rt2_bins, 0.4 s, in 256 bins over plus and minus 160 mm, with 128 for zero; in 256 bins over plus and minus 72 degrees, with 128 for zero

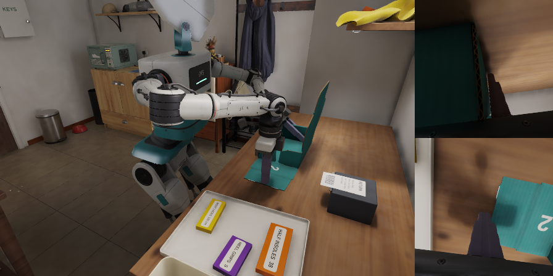R 483 -251 38, 0 0 -100, 6 100 0, 0. L 577 151 22, 79 -12 -60, 15 99 -1, 16. Base. Camera 582 -931 519, -37 82 -44, 92 40 -2

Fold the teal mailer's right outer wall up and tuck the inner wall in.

0 128 127 126 128 128 127 255 128 128 128 128 128 128 223 128 128 128
